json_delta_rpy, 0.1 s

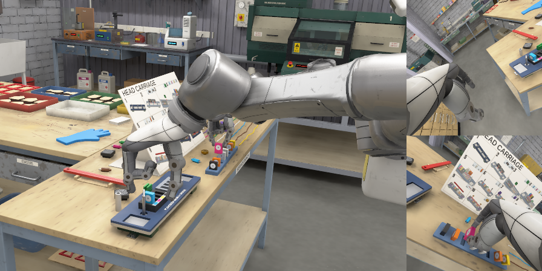R 616 -157 86, 0 0 -100, 100 9 0, 9, tips 16 33 134, 17 69 135, 7 47 71, -11 45 62. L 433 510 230, 0 0 -100, -97 -24 0, 37, tips 13 -14 134, 16 -88 136, 7 -47 80, -11 -43 71. Base. Camera 54 1060 551, 43 -85 -31, -88 -47 5

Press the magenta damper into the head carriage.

{"right": {"position": {"x": -0.6, "y": 21.3, "z": 14.0}, "grip": 0.00, "ring": {"ring_x": 0.0, "ring_y": 0.8, "ring_z": -0.9}}}
